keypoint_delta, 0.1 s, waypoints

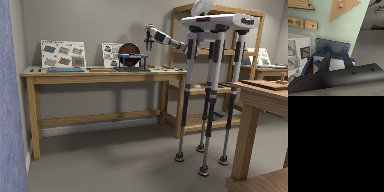R 55 68 2294, -1 100 0, 72 1 -70, 36. Base. Camera 1111, 1 25 97, 100 -5 0

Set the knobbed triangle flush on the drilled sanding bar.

R599550550516500511488500489 B500500500
